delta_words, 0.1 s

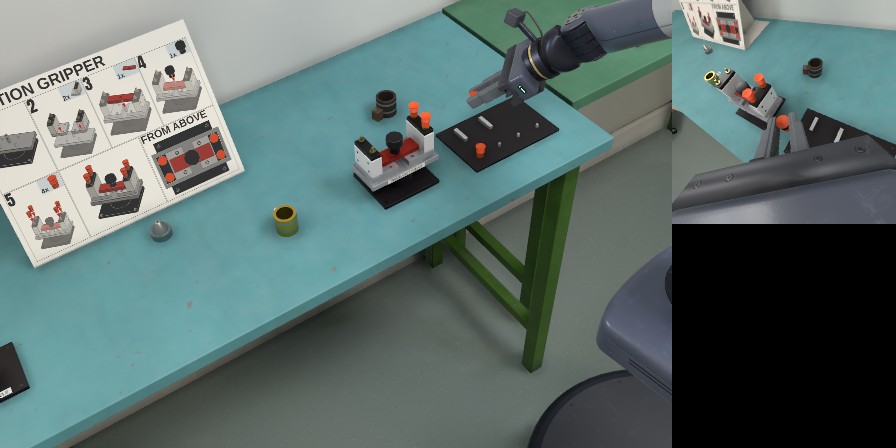R 171 881 1105, -73 65 22, 29 0 96, 16. Base. Camera 1030, -6 73 68, 100 9 0

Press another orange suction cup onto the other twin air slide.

R left 45 up 20 near 19 ccw 3 close 16 B500500500
